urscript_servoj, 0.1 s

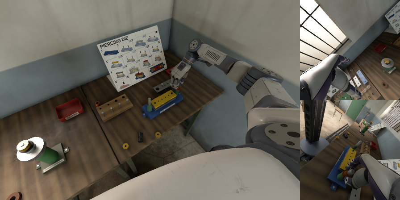R joints 54 54 -56 62 107 -91 -99, 528 -389 956, -3 0 -100, -18 98 1, 17, tips 16 30 124, 24 63 126, 6 62 125, -10 43 56, -22 42 51. L joints -1 87 58 103 92 -110 11, 357 515 1380, 0 0 -100, -100 0 0, 96, tips 15 12 123, 21 -106 124, 4 -106 125, -13 -107 122, -28 -104 102. Torso joints 811. Base. Head -24 53. Camera 117 -30 1513, 55 -24 -80, -41 -91 0
servoj([0.9390, 0.9369, -0.9794, 1.0821, 1.8725, -1.5796, -1.7252]) # right
rq_move(209) # right
set_thumb([0.016, 0.030, 0.124]) # right
set_index([0.024, 0.063, 0.126]) # right
set_middle([0.006, 0.062, 0.125]) # right
set_ring([-0.010, 0.043, 0.056]) # right
set_little([-0.022, 0.042, 0.051]) # right
servoj([-0.0133, 1.5099, 1.0077, 1.7972, 1.6022, -1.9204, 0.1855]) # left
rq_move(0) # left
set_thumb([0.015, 0.012, 0.123]) # left
set_index([0.021, -0.106, 0.124]) # left
set_middle([0.004, -0.106, 0.125]) # left
set_ring([-0.013, -0.107, 0.122]) # left
set_little([-0.028, -0.104, 0.102]) # left
set_torso([0.811])
set_base([0.000, 0.000, 0.0000])
set_head([-0.4200, 0.9295])

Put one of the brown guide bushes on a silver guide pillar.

servoj([0.9391, 0.9363, -0.9798, 1.0808, 1.8720, -1.5793, -1.7259]) # right
rq_move(192) # right
set_thumb([0.016, 0.026, 0.124]) # right
set_index([0.024, 0.067, 0.126]) # right
set_middle([0.006, 0.066, 0.125]) # right
set_ring([-0.010, 0.044, 0.055]) # right
set_little([-0.021, 0.042, 0.051]) # right
